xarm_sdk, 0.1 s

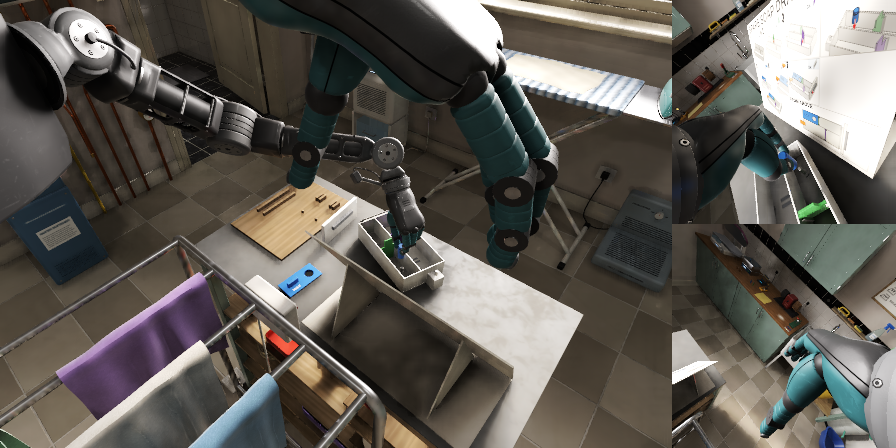R 658 -44 663, 0 0 -100, 100 0 0, 96, tips 15 -12 123, 21 106 124, 4 106 125, -13 107 122. L 573 448 106, 2 -3 -100, -73 69 -4, 1, tips 15 -35 124, 16 -59 125, 7 -45 63, -10 -42 56. Base. Camera 697 -222 806, -29 67 -68, 93 37 -3
right.set_servo_cartesian([657.8, -43.7, 663.2, 180.0, 0.0, 90.0])
right.set_gripper_position(850)
right.move_thumb(14.9, -11.9, 123.1)
right.move_index(21.1, 105.6, 124.2)
right.move_middle(3.9, 106.2, 125.3)
right.move_ring(-12.5, 106.7, 121.6)
left.set_servo_cartesian([572.5, 448.2, 105.7, -178.0, -0.7, -133.5])
left.set_gripper_position(12)
left.move_thumb(14.9, -35.5, 123.6)
left.move_index(15.8, -58.7, 124.6)
left.move_middle(6.9, -44.9, 63.3)
left.move_ring(-10.4, -42.5, 56.2)
base.move(0.0, 0.0, 0.0)

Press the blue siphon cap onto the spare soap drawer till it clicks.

right.set_servo_cartesian([657.6, -43.5, 663.1, 180.0, 0.0, 90.0])
left.set_servo_cartesian([579.7, 447.6, 88.2, -178.4, -0.3, -131.9])
left.set_gripper_position(0)
left.move_thumb(18.8, -60.6, 113.3)
left.move_index(20.8, -34.3, 113.5)
left.move_middle(6.8, -45.0, 63.3)
left.move_ring(-10.4, -41.7, 56.7)
